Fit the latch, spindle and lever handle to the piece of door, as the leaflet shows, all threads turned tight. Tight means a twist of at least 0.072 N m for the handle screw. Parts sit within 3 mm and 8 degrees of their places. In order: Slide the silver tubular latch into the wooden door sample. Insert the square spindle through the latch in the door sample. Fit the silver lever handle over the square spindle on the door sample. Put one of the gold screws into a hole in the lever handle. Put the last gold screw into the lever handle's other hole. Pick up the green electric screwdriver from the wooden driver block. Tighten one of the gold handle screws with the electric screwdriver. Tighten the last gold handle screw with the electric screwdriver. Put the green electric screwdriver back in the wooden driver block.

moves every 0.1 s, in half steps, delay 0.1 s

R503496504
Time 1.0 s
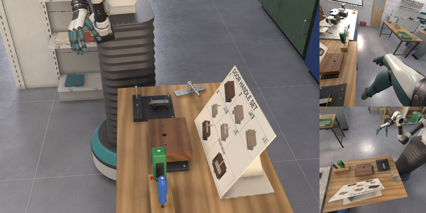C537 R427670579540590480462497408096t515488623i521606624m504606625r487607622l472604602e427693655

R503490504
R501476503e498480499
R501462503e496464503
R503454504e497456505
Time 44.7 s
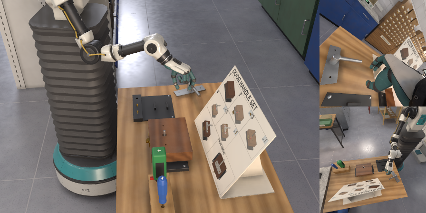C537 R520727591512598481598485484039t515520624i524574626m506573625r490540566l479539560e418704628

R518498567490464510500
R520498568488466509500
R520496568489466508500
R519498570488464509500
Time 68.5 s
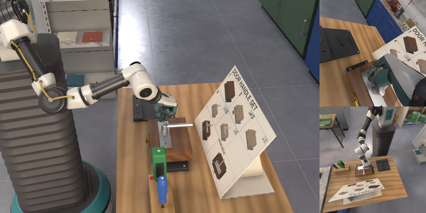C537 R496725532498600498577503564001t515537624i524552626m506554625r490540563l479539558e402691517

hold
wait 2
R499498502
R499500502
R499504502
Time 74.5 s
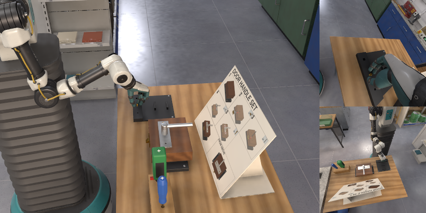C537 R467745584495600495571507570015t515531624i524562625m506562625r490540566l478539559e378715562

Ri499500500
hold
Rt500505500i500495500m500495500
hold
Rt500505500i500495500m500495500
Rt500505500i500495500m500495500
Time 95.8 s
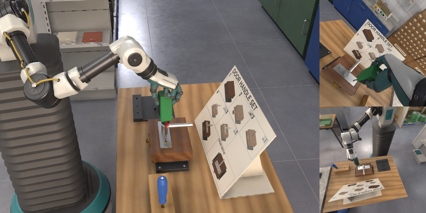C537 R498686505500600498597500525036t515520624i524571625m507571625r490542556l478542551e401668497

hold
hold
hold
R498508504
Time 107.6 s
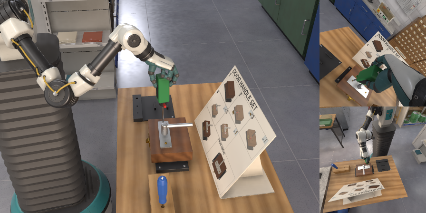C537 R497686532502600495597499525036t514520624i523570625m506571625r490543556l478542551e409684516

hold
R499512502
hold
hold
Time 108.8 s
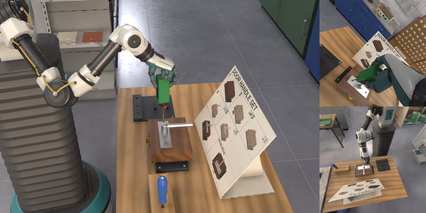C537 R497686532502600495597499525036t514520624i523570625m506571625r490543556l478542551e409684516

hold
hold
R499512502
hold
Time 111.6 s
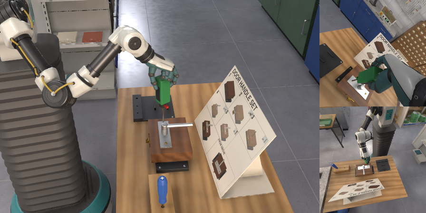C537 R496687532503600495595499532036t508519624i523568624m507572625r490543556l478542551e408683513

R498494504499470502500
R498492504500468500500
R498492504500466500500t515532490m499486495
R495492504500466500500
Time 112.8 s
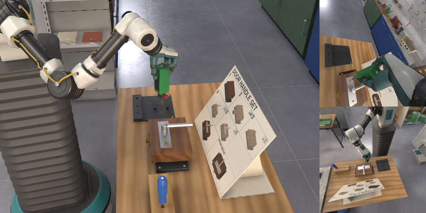C537 R496672530504600496566500575035t526521624i522572625m505569625r490543556l478542551e416669510

R496484461500538500500t493528492
R494494460500538500500
R496500461500538500500t495528492
R495500463500536500500
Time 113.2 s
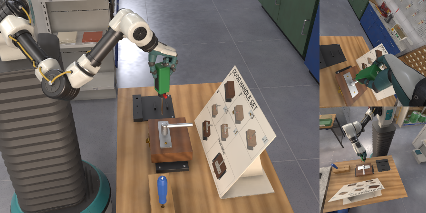C537 R496670521502600496584500554036t520520625i522572625m505571626r490543556l478542551e410667503

R495500463498536499500t497528491i500484496m500486495
R495500463498538499500
R496500461500538500500
R496500461500536500500
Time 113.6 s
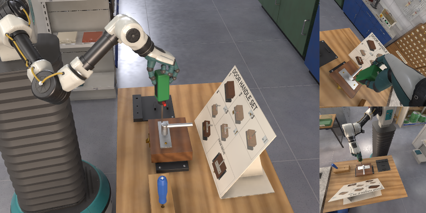C537 R496671513501600495596500529036t516520624i523571625m506571626r490543556l478542551e405665498

R496500461498536499500
R495500463498538499500
R497500464500538500500
R496500461500538500500
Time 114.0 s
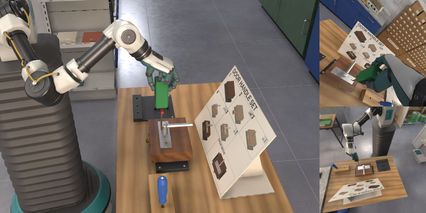C537 R495672504500600495600500502036t515520624i523570625m506571626r490543556l478542551e402665496

R496502461500536500500
R496500461497536501500
R497500464497538501500
R497500464500538500500
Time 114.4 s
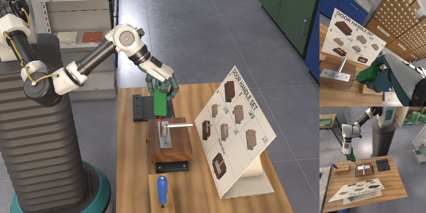C537 R495674496499600495597500477036t515520624i523570625m506571626r490543556l478542551e402666497

R497500464500536500500
R496500461498536499500
R496500461498536499500
R496500461500536500500t500529492
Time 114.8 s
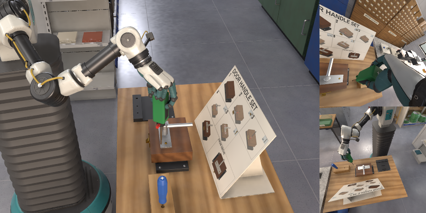C537 R495675487497600495586500448036t515520624i523570625m506571626r490543556l478542551e406669501

R495500463500538500500
R495500463499538502500
R495500463497536501500
R496500461498536499500
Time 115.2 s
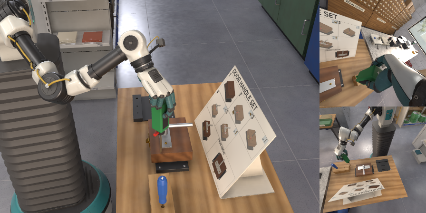C537 R494676479496600497570501429036t514520624i523570625m506571626r490543556l478542551e410670505

R496500461498538499500
R496500461500538500500
R495500463500538500500
R495498463498536499500
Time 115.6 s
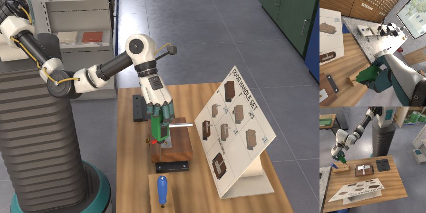C537 R494678469495600498545501411036t513519624i523570625m506571626r490543556l478542551e418669512

R495500463497536501500
R494502460499538502500
R495510463500536500500
R494520469498530499500t503530491i498487496
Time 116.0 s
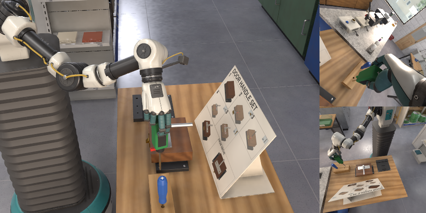C537 R494679460494600500519501402036t513519624i523570625m506571626r490543556l478542551e425663517

R494530481498522499500
R495530493
R496514500498504499500
R495500502
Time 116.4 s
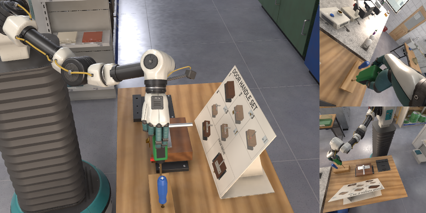C537 R494686456494600500506500400036t514520624i522570625m506571626r490543556l478542551e426663518

R495494502500500500500
hold
hold
hold
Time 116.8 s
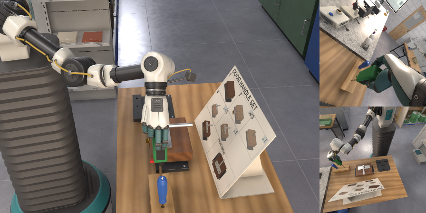C537 R494687456494600500505500400036t514520624i522570625m506571626r490543556l478542551e426662518

hold
hold
R494492503
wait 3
R495502502
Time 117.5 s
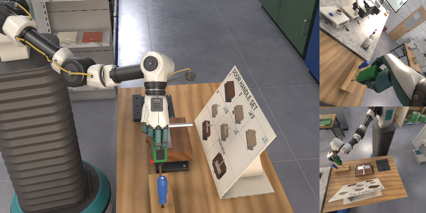C537 R494686456494600500505500400036t514520624i522570625m506571626r490543556l478542551e426663518

R497510501499500502500
R497516501
R496516503
R494524503
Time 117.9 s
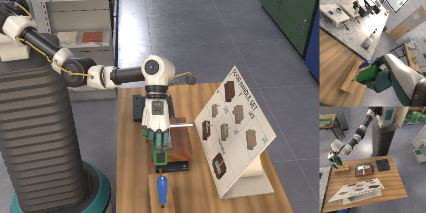C537 R494691456493600499505500400036t514520624i522570625m506571626r490543556l478542551e426664519

R495534504498500499500
R495546504
R497566505t504529492i500487497
R501578503
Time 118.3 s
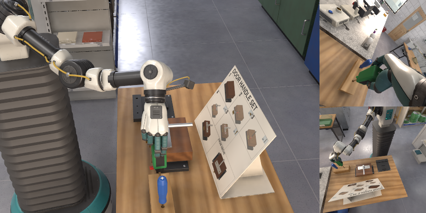C537 R493700457493600499506499400036t513519624i523570625m506571625r490543556l478542551e424667519

R501536498
R495508504
R492494507
Rt502529492
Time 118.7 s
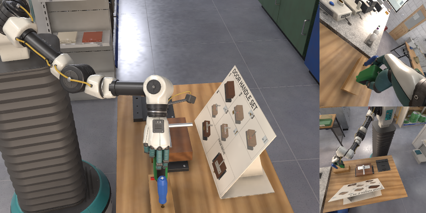C537 R494705456493600499505499400036t514519624i523570625m506571625r490543556l478542551e424669519

R496494503
hold
Rt501522495i499490498m500489497
R496496503t500508499i500497499m500496499
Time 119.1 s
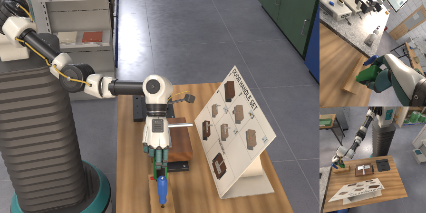C537 R494705456493600499505499400036t514519624i523570625m506571625r490543556l478542551e424669519

Rt500499500i500501500m500501500
Rt500497500i500503500m500503500
Rt500496500i500505500m500505500
Rt501487499i500516500m500516499r500498503l500498504
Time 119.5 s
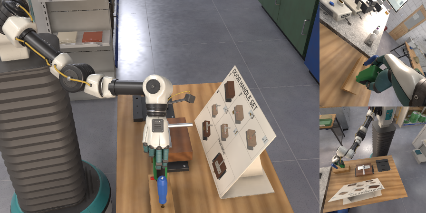C537 R494705456493600499505499400042t514516624i523573625m506574626r490543556l478542551e424669520

Rt501489500i500513500m500513500r500499503l500499503
Rt501494500m500508500r500498507l501498506
Rm500501500r500500504
Rr500500504l500500503
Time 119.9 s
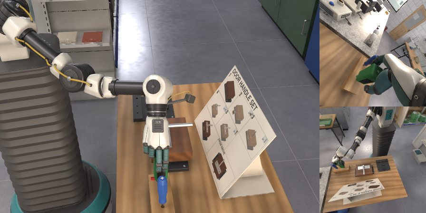C537 R494706456493600499505499400065t515506624i523586625m506587626r490541562l479539556e424669520

Rr500500502l500500502
Rl500500502
R495492502r500500502l501499502
R495480502r500500502
R496464503r500499501
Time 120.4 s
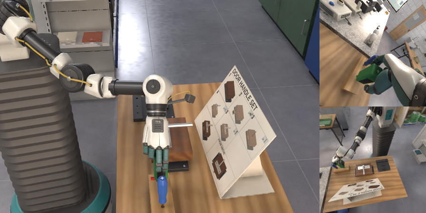C537 R494705456493600499505499400064t515507624i523586625m506586625r490541565l478539559e424669519

R496448503r500499501
R494440503
R493434505
R487434511
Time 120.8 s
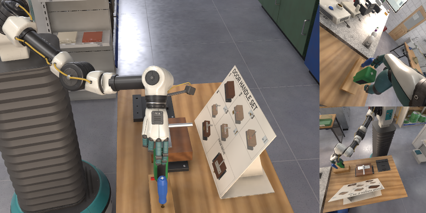C537 R493695456494600498505499400064t515507624i523586625m506586625r490540566l479539560e425666518

R472440521
R460450531
R462464527
R472476521
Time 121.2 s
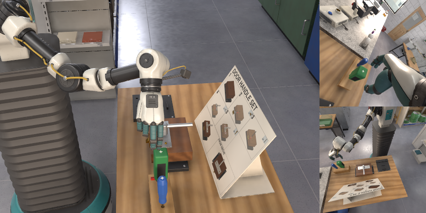C537 R488684461494600498506498400064t515507624i523586625m506586625r490540566l479539560e420668514

R484488512
R494494506
hold
hold
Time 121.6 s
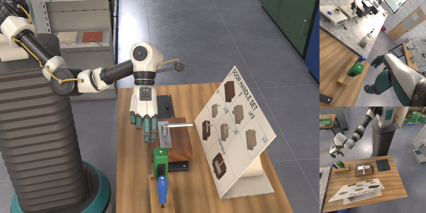C537 R486682462494600498505499400064t515507624i523586625m506586625r490540566l479539560e419669513

hold
hold
hold
hold
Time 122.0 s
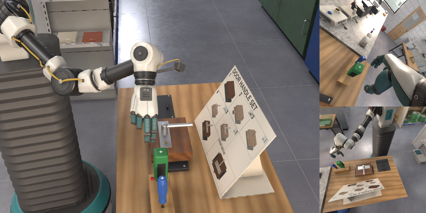C537 R486682462493600499505499400064t515507624i523586625m506586625r490540566l479539560e419669513

hold
hold
hold
hold
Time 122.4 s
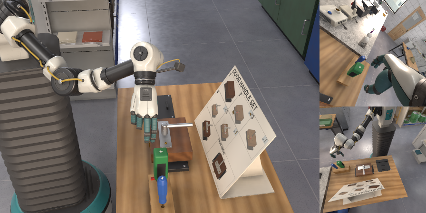C537 R486682462493600499505499400064t515507624i523586625m506586625r490540566l479539560e419669513

done
